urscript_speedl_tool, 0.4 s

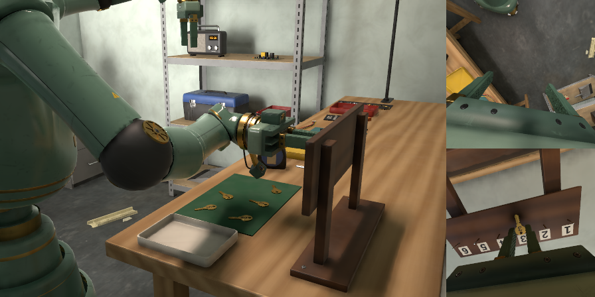R 172 196 665, 87 0 -49, 49 -1 87, 21. L -108 60 1327, 0 100 0, -32 0 95, 110. Camera 1151, 0 30 96, 100 1 0

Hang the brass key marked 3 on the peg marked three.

speedl(in_tool([0.002, 0.000, 0.014, 0.00, 0.00, 0.00]), a=5) # right
rq_move(220) # right
speedl(in_tool([0.000, 0.000, 0.000, 0.00, 0.00, 0.00]), a=5) # left
rq_move(0) # left
